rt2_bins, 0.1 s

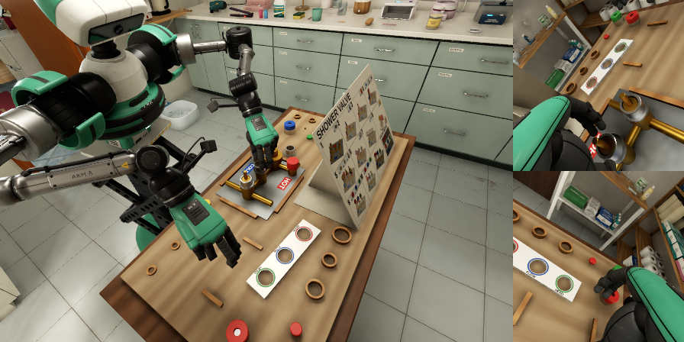R 537 -336 141, 0 1 -100, 91 -42 0, 69, tips 15 4 124, 24 89 126, 7 88 125, -10 40 66, -21 39 60. L 518 -29 109, 0 -1 -100, -72 70 -1, 40, tips 15 -18 124, 24 -73 125, 6 -73 125, -10 -42 56, -22 -41 52. Base. Camera 738 -545 604, -30 66 -69, 94 34 -8

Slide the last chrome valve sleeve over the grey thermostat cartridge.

0 128 128 128 128 128 128 71 128 128 128 128 128 128 128 128 128 128 128 128 128 128 128 132 139 138 128 128 128 131 128 128 128 128 128 128 128 128 128 128 128 129 128 129 130 128 128 128
